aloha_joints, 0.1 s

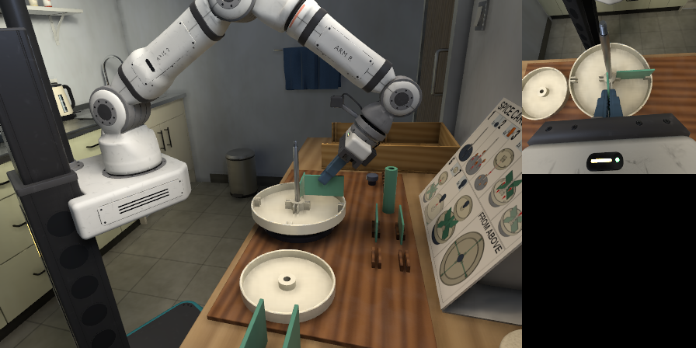R joints 59 52 77 -2 90 -2, 314 -441 135, -35 53 -77, 83 55 0, 3. Torso joints 528. Base. Camera -226 -860 428, 60 71 -38, 74 -67 -8
[1.035, 0.911, 1.347, -0.032, 1.567, -0.038, 0.03, 0.528, 0.000, 0.000, 0.000]

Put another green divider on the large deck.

[1.041, 0.921, 1.345, -0.016, 1.560, -0.019, 0.00, 0.528, 0.000, 0.000, 0.000]
